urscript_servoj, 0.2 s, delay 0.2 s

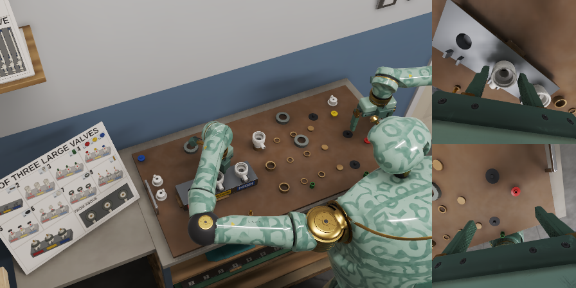R joints 135 44 -99 120 -102 108 -130, 444 -167 144, 1 0 -100, -17 -99 0, 110. L joints 114 73 -88 108 137 -122 102, 489 389 85, 0 0 -100, 42 -91 0, 54. Torso joints 176. Base. Camera -325 751 1348, 58 -25 -78, -40 -92 1
servoj([2.3637, 0.7689, -1.7363, 2.0993, -1.7765, 1.8855, -2.2759]) # right
rq_move(0) # right
servoj([1.9956, 1.2740, -1.5306, 1.8912, 2.3902, -2.1245, 1.7839]) # left
rq_move(130) # left
set_torso([0.176])
set_base([0.000, 0.000, 0.0000])

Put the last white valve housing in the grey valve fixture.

servoj([2.0475, 1.2609, -1.5311, 1.8800, 2.4602, -2.1909, 1.8297]) # left
set_base([0.000, 0.000, 0.0003])
